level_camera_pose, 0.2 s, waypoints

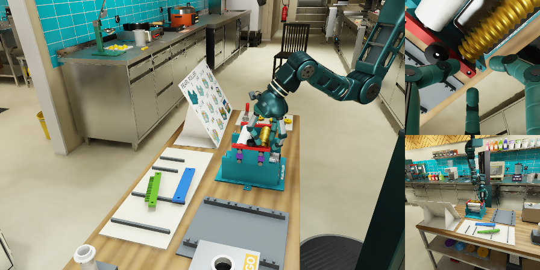R 190 437 780, -1 100 0, 100 1 -3, 44, tips 0 -26 151, 28 16 153, -28 16 152. Base. Camera 603, -1 47 88, 100 3 0
R547609445499600500600501497044t500500500i500500500m500500500 B500500500

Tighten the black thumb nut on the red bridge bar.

R545609442499600498600501498047t500495501i499500500m499501500
